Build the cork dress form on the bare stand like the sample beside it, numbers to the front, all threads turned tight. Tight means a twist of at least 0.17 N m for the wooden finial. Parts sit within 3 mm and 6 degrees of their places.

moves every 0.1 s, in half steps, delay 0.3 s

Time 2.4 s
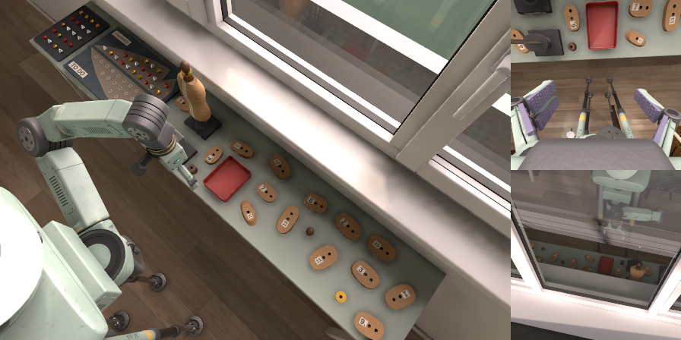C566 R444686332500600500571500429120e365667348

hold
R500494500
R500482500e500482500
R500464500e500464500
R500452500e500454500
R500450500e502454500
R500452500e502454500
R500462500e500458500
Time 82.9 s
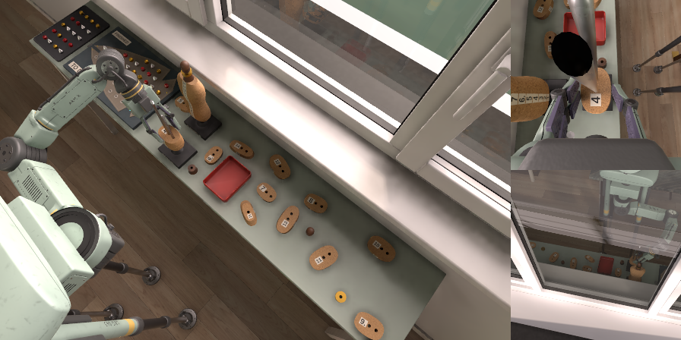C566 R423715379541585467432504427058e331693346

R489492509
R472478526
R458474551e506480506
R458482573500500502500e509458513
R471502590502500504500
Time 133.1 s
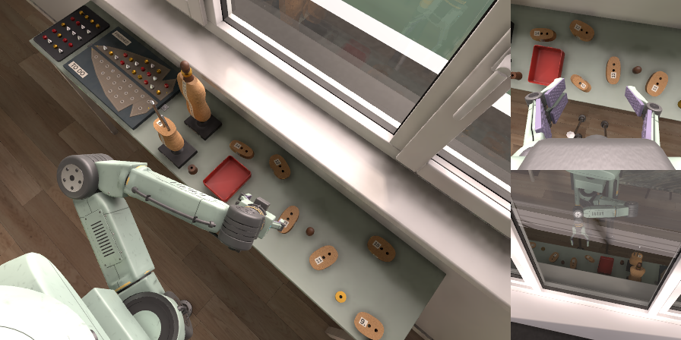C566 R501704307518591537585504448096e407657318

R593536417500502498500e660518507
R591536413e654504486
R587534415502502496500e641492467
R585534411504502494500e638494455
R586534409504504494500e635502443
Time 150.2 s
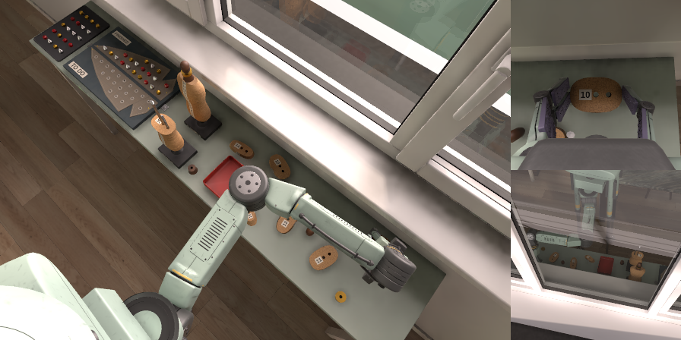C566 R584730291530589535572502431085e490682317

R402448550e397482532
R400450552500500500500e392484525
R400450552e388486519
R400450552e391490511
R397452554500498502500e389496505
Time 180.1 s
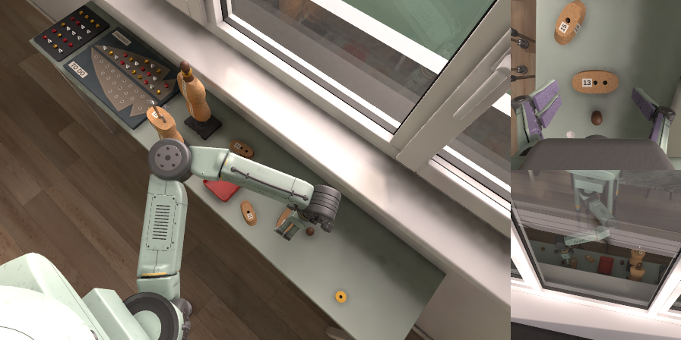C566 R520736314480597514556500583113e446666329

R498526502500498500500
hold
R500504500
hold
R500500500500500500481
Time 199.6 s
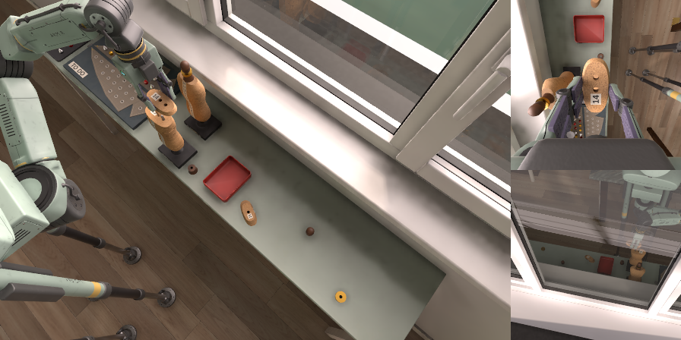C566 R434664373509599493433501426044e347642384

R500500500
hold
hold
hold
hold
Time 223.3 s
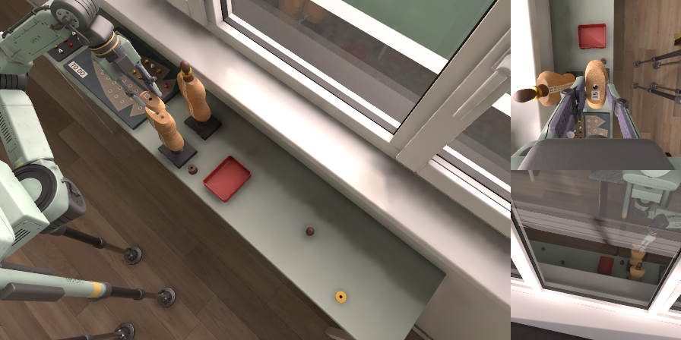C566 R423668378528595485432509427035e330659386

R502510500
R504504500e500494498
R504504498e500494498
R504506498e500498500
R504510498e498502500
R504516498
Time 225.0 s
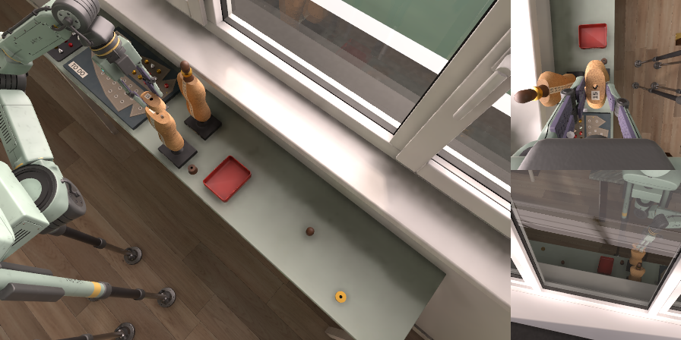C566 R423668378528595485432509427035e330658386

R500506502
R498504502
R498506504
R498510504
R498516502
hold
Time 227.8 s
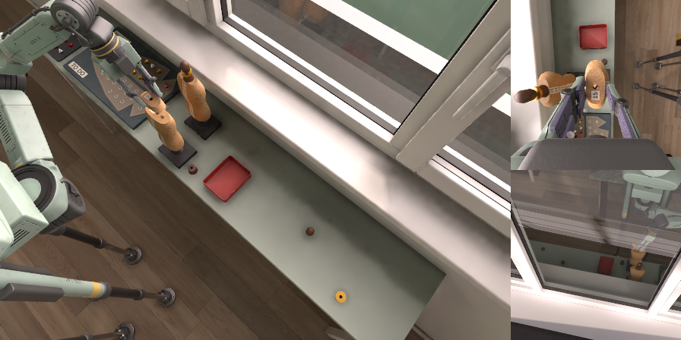C566 R423668378529594485432510427035e329659386

R498504504
R496506506
R496510506500498500500
R498514504
R498516504
hold
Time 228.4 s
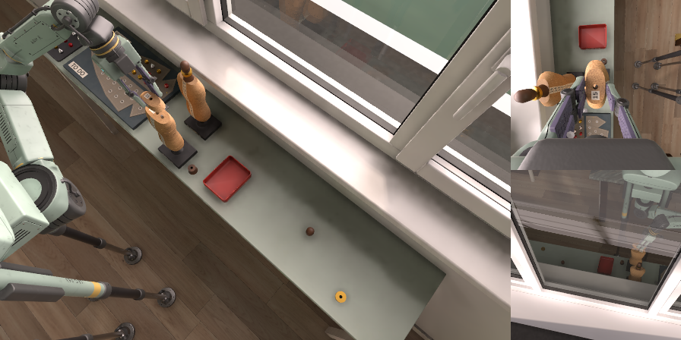C566 R423668378529594484432509427035e329660386

hold
hold
R502508500
R504504496
R506502494
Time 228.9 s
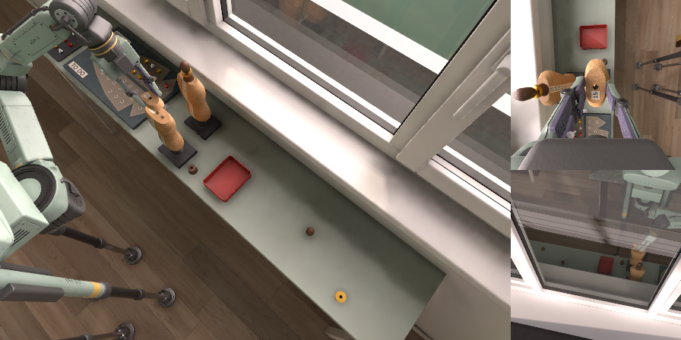C566 R422668379530594484433509427036e329660386

R506504494e502494498
R504508494e498498498
R504514496e496504500
hold
hold
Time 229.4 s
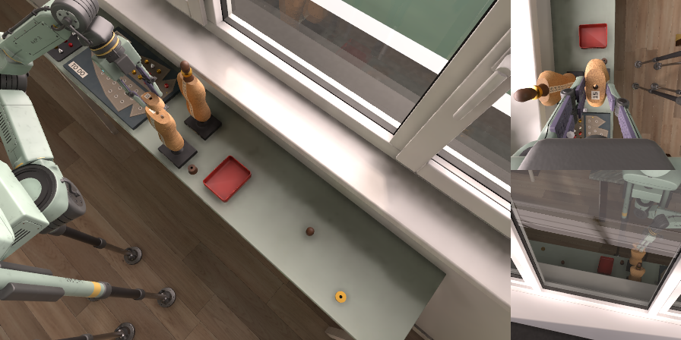C566 R423668378529595485433509427035e329659386

R504516496
hold
R504514496
R504510496500500504500
R504504496502498506500
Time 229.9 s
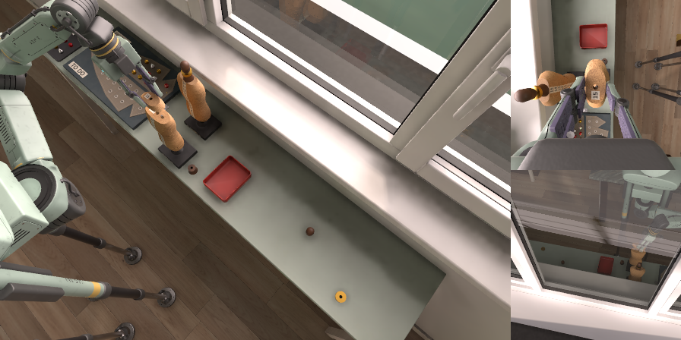C566 R423668378529594485433509427036e329659386

R506506496503498508500
R504508496504498506500
R504512496
R502518496
hold
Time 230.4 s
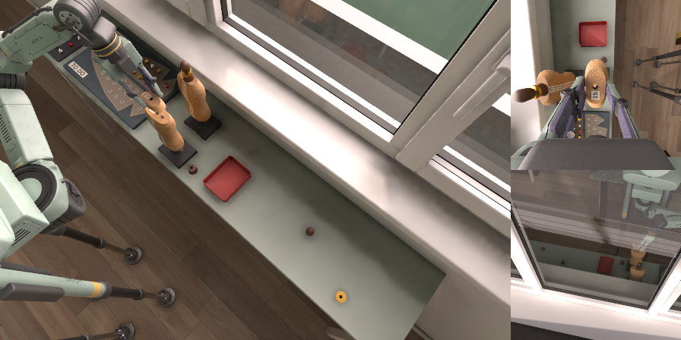C566 R423668378525596487433508426036e331656385

hold
R504512498
R502506498
hold
hold
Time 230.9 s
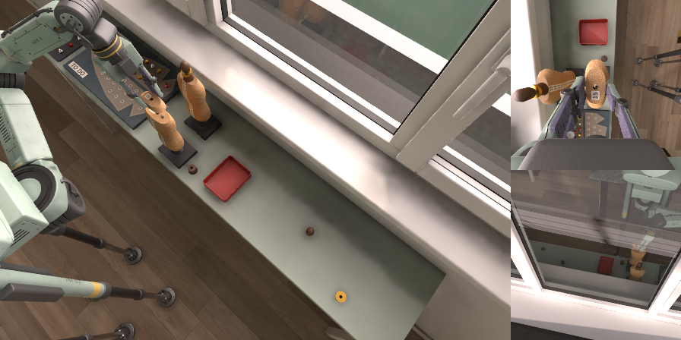C566 R423668378525596488434508426036e331656385

R502512498
R502516498
R502518498
hold
hold
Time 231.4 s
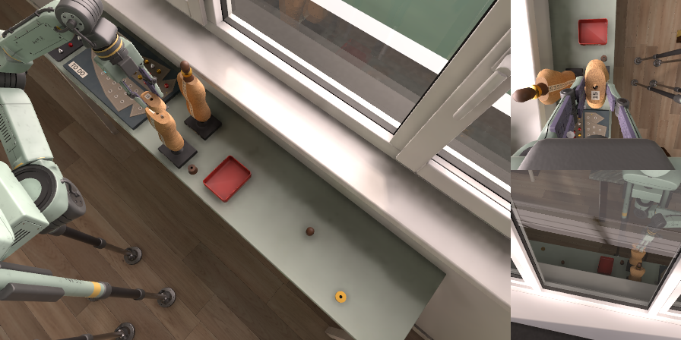C566 R424668378525596488433508426036e331656386

R500512500
R498506500498500502500
R496506500
R494508502498500500500e490502495
R494512502
R498516500
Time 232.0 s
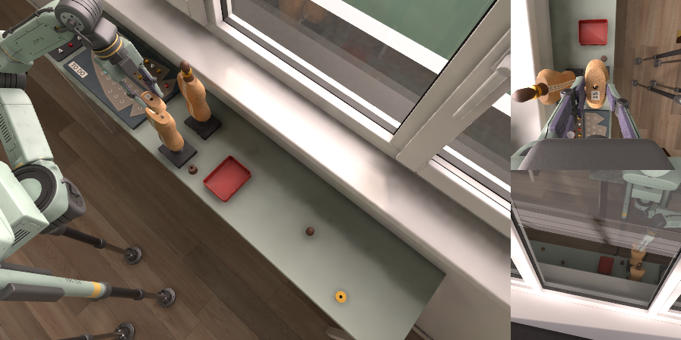C566 R424668378525596488433508426036e331656386

R498518500
hold
hold
R500512500
R504506500
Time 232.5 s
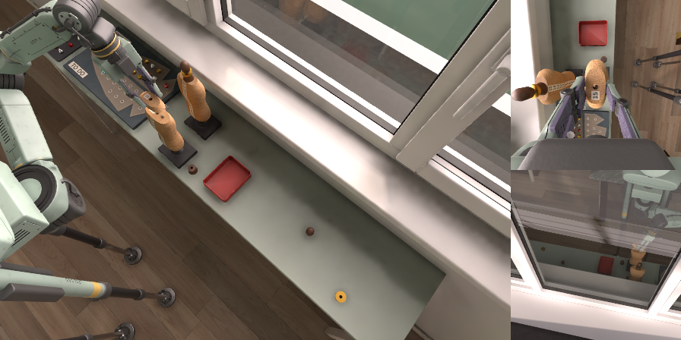C566 R423668378526596487434508426036e330657385

R506506498500500502500
R506508498
R506512498
R506516498
R506518498
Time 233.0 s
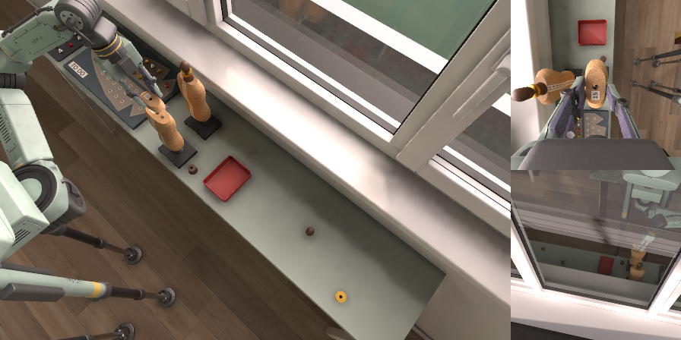C566 R423668378525596487434507426036e330656385

hold
hold
R506512498
R506506498
hold
hold
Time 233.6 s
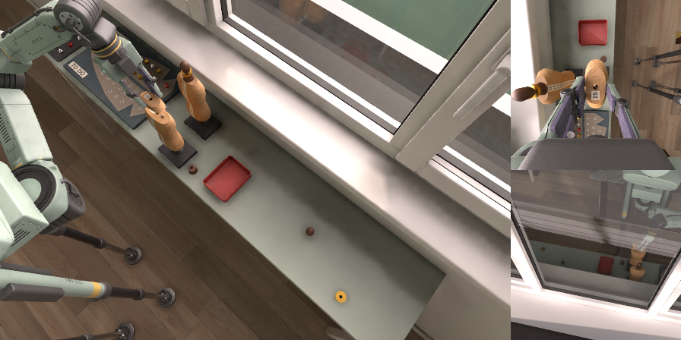C566 R423668378525596487434508426036e330656385

R502512498
R502518498
hold
hold
R500512500
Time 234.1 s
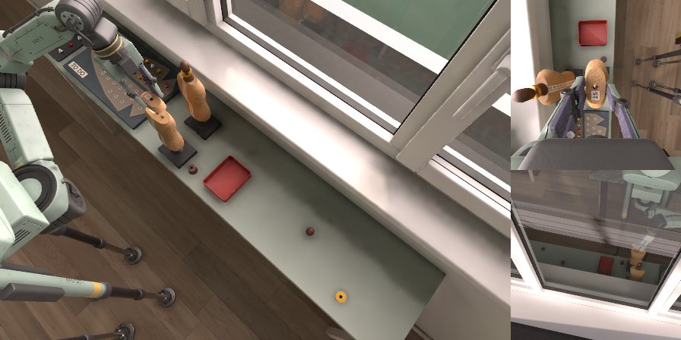C566 R424668378526596487434508426036e331657386

R498506502
R494506504
R492508503500498500500
R494512504e488504497
R496516502e492502497
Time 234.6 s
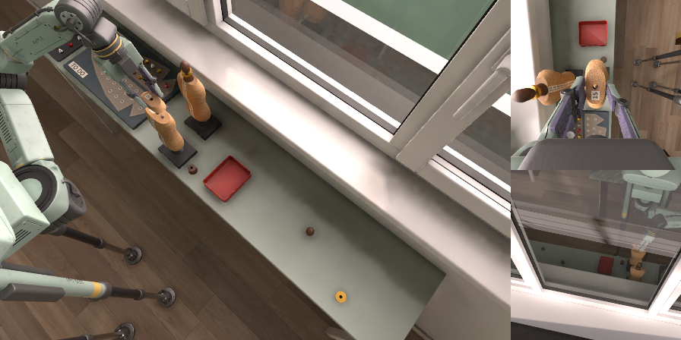C566 R423668378526596487433508426036e330657386

R496518502e494504500
Re496504500
hold
hold
R498506502
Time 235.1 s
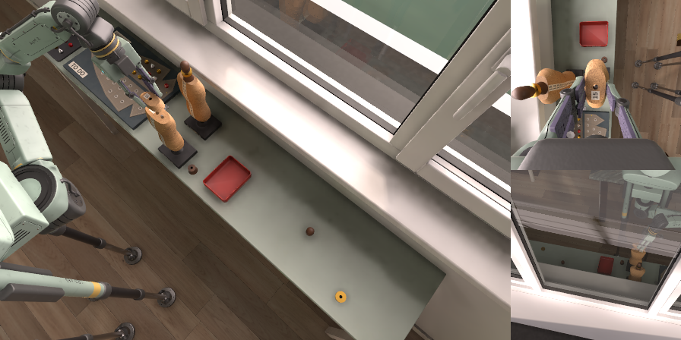C566 R423668378528595487434509425036e329657385

R498496502
R498490502504498504500
R498490500508496505500
R498494500508498505500
hold
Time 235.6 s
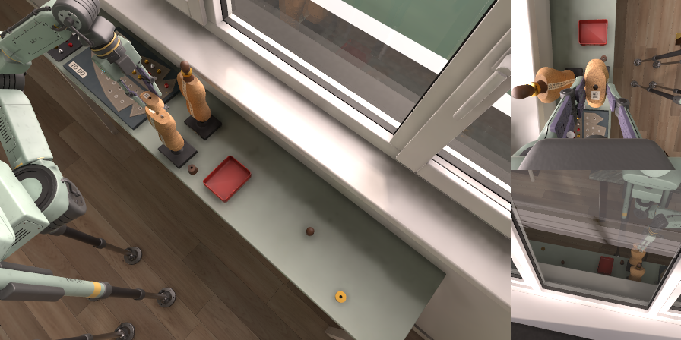C566 R422668379526596487434508425036e329657385

R500500500500500500500
hold
R500502500
R500504500502500506500
R500506500503500512500
R502510500503500508500
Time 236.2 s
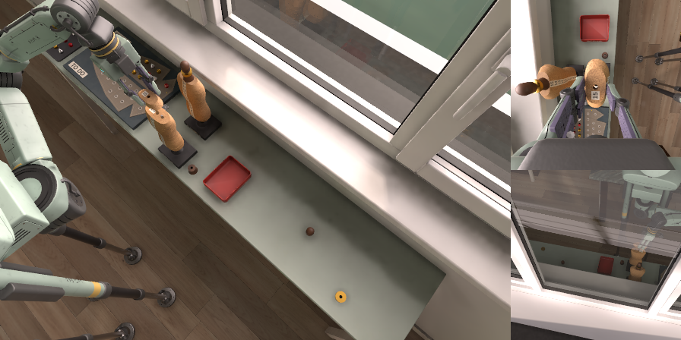C566 R422667379524597491435509425036e330654384

R502512500e500496498
hold
hold
hold
R500508500
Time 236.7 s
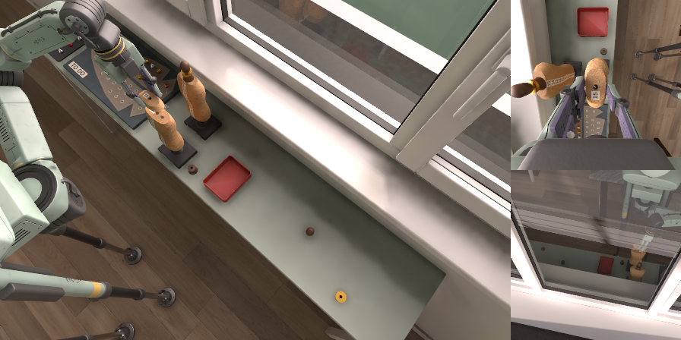C566 R422669379518598493435507425036e332652384

R500514500
R500514500
R500512500
R500508500
hold
hold
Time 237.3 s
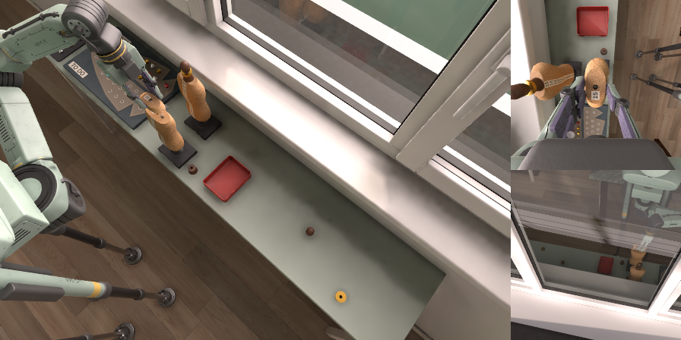C566 R422671379519598493435507425036e331653385

R500522500500500504500
R500544500499500508500e502508504
R502546500e498512504
R500534500500500502500e496512502
R500518500
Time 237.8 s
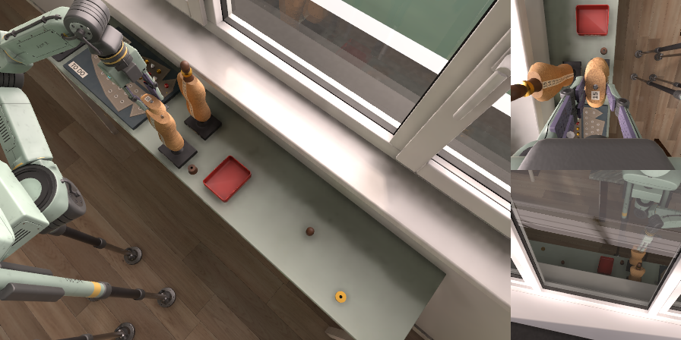C566 R422675379517598493435506425036e331655385

hold
R500500500
hold
hold
R500504500
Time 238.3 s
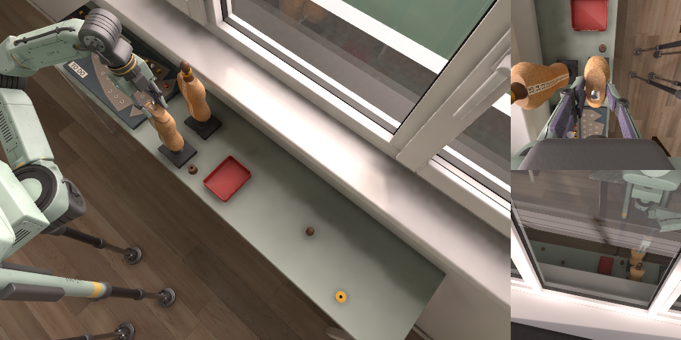C566 R422681379515599493434504425036e331657386

R500508500
hold
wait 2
R500502500500500500511
hold
hold
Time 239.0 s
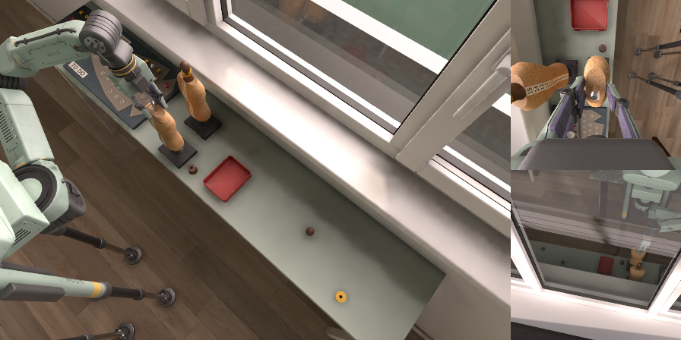C566 R423682379515599493434504425036e330657386

R500500500
hold
hold
R491488507
R478470520
R460454525500496500492
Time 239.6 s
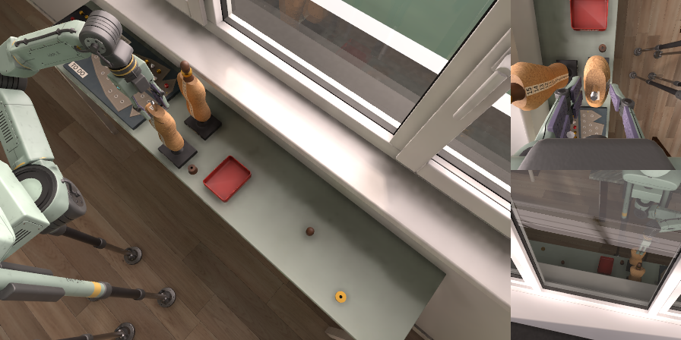C566 R422682379515599493434504425047e330657386

R446446520500488500500e464482473
R446468492500474500500e451478462
R458508448498460500500e441484455
R472542420498450500500e440488451
R487556413496448500500e452486454
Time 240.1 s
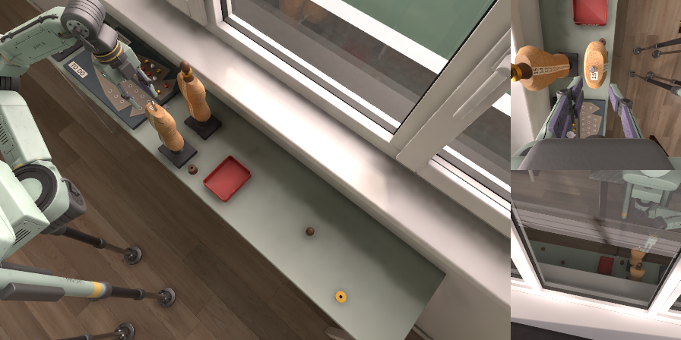C566 R415674383515599493438504422040e325656382

R503562416496446500500e469480463
R518566425496446500500e498490494
R537562437498446500500e535504533
R558558449498446500500e572504558
R569558461498448498500e591502564
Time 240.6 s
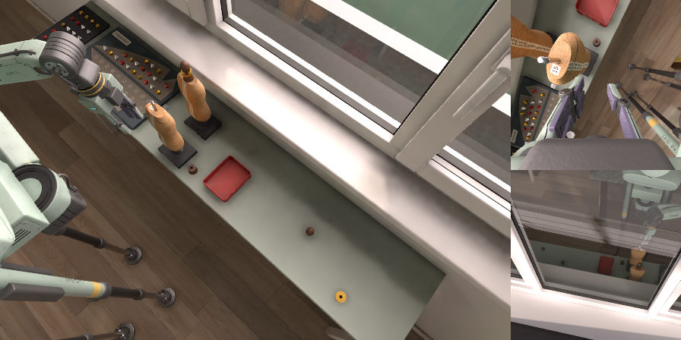C566 R409685362517598500482503402039e313651371

R572564474498446498500e601510564
R565572489498446496500e594522556
R556584504500446494500e581534547
R549592514500446494500e567534537
R543596519500448494500e552520524
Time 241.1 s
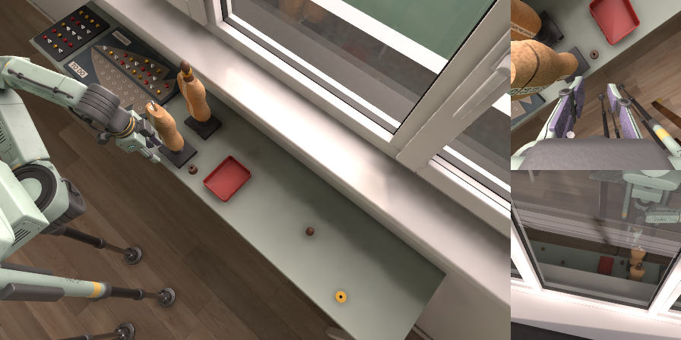C566 R425702352516599507531502405039e336653386

R534590523502454494500
R520566520504466494500
R511540515502480496500
R506518506
R502504502500498498500
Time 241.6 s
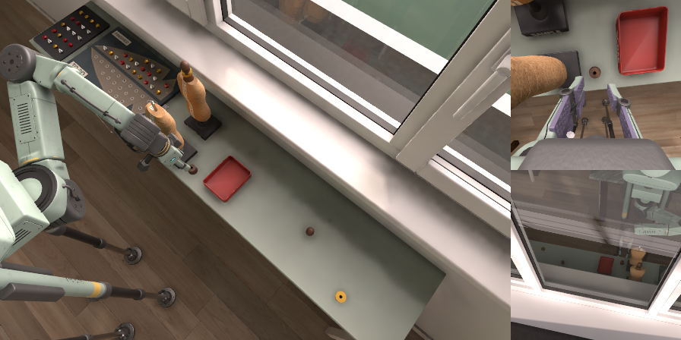C566 R436724355514598514568500427039e349657392

hold
hold
R502522504
R504544506
R504552504e513516507
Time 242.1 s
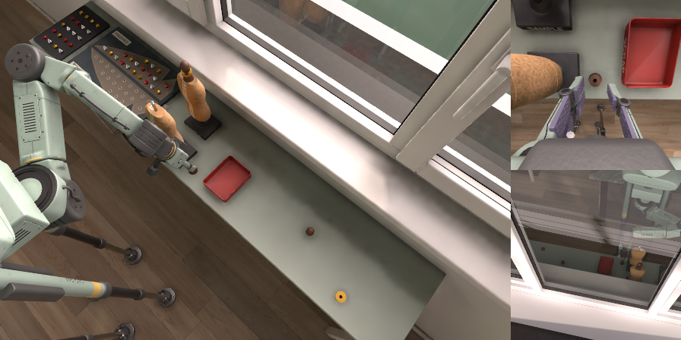C566 R437729357515597516575500434039e351658393

R504550504
R502538504
R502526502
R500512502
R500504500
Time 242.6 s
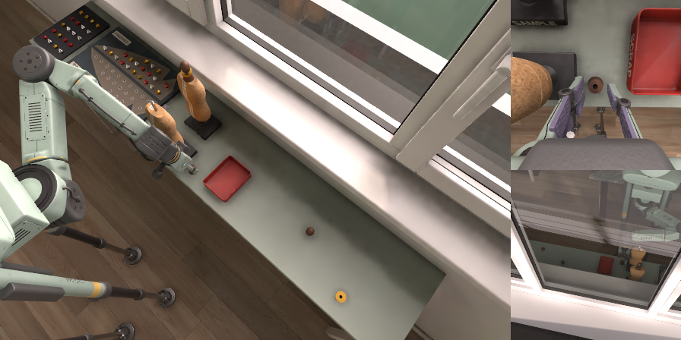C566 R438739358515597517575500434039e353662395

hold
R500500500500500500482
hold
hold
hold
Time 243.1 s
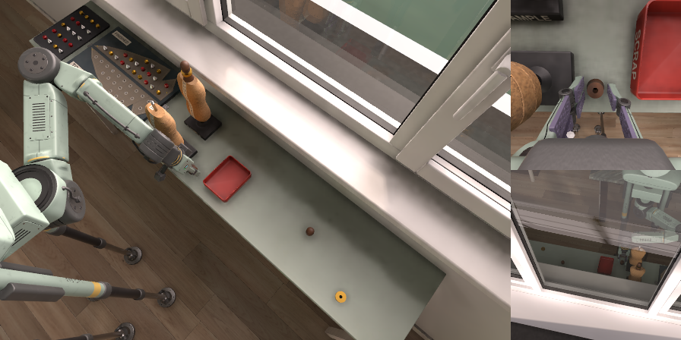C566 R438743358515597517575500434039e354664395

hold
hold
R500494500
R498470498500500500495
R496446496
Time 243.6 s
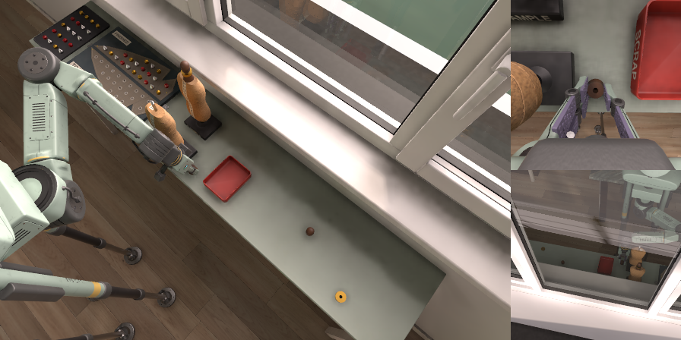C566 R438743358515597516575500434025e354664395

R494438494e489466485
R496444496
R498468498
R500490500
hold
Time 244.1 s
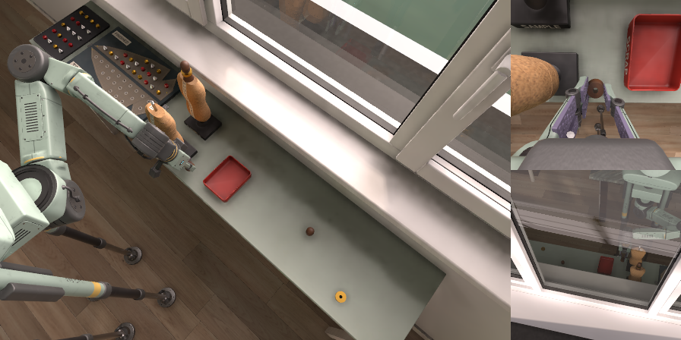C566 R437730357515597517575500434025e351658393

R500500500
R498496498
R494472494502504500500
R487442489502510500500
R481412486500516502500e476512500
R475392486500520502500e476514500
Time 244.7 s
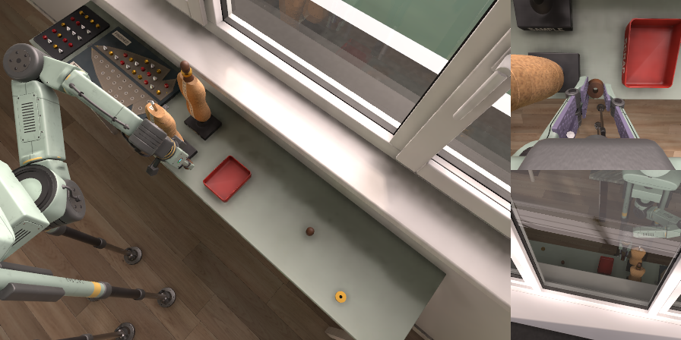C566 R437729357515597516575500434025e350658393

R473384488500524502500e474498494
R472380494500526500500e475488488
R473380508502532498500e465486483
R474386524502540498500e467496487
R473390542502548500500e471506492
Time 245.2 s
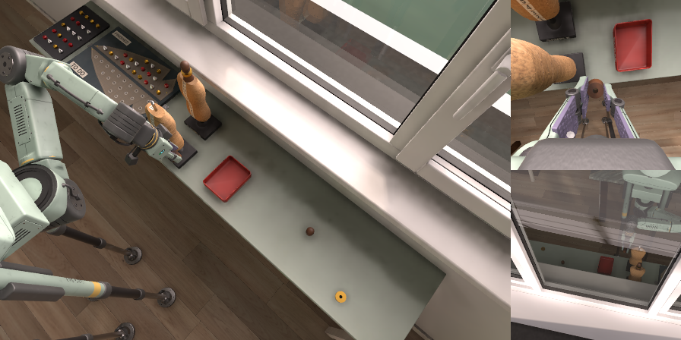C566 R432705354518597515564500423025e344657391

R473398558500552502500e469496485
R478412572500552502500e468484479
R485426581500550500500e474480480
R494460572502536498500e481488486
R500490552502524498500e485494491
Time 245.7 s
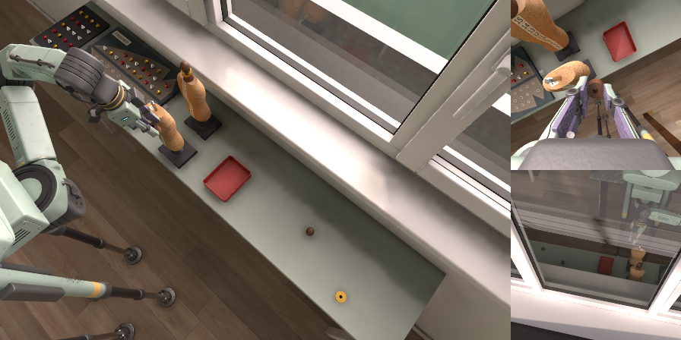C566 R424672364524597506525500403025e333655386

R502506528e490500495
R501512510e492504497
R500516502e494506500
R500514500e496508502
Re498506502
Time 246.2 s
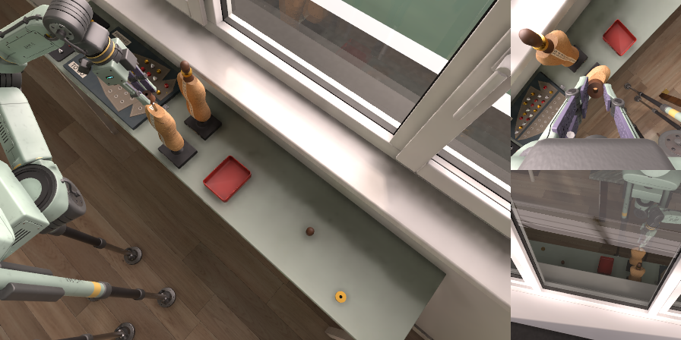C566 R423666377526597501501501400025e330654384

hold
hold
R502498500
R502494500
R502494500
hold
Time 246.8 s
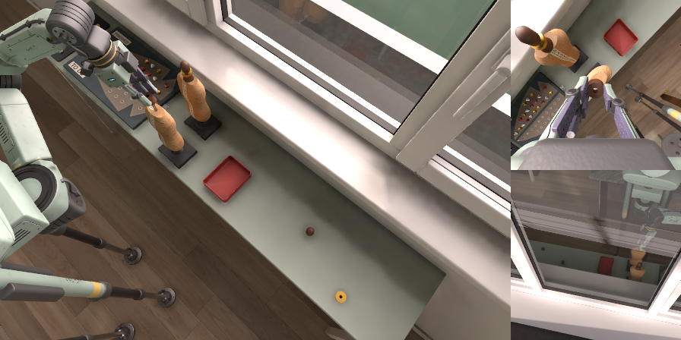C566 R423667377526597501501501400025e329655384

R500504500
R500510500
R500508500
hold
hold
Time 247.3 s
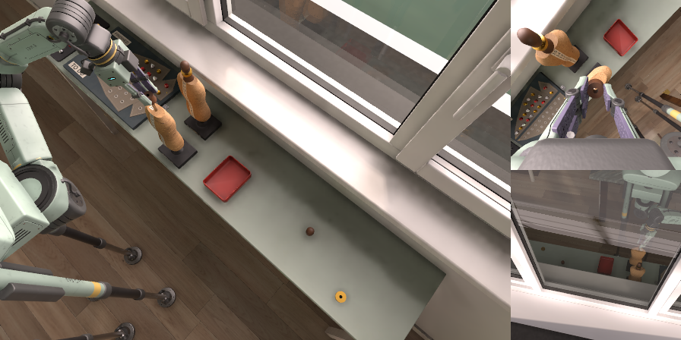C566 R423667377526597501501501400025e330655384

R500512500
R500522500
R498516500
hold
R498500500500502500500
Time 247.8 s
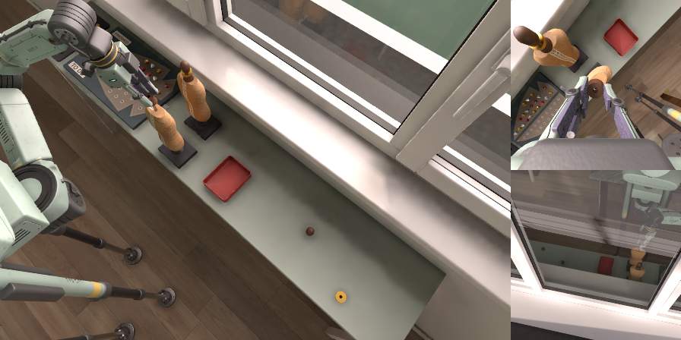C566 R423670377526597501501501400025e329656385

hold
hold
R500520500500500504500e498498498
R502538500499500508500
R502538500
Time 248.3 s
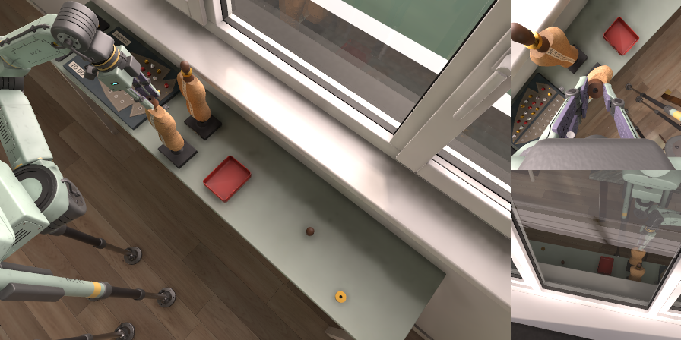C566 R423671377526596501500501400025e329657385

R500526500
R500512500
hold
hold
R500500500500500500511
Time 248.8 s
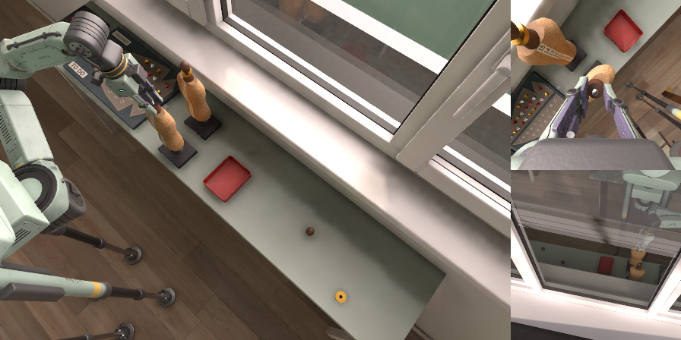C566 R423678377523597500500500400025e329659386

hold
hold
hold
hold
hold
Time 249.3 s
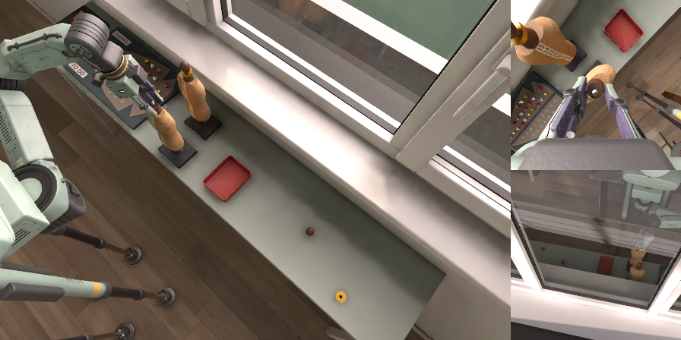C566 R423678377523597501500501400033e329659386

R490490499
R470470500
R459452491500500500509
R460440475500504500500e480474478
R492458453502508498500
R543490433502512498500
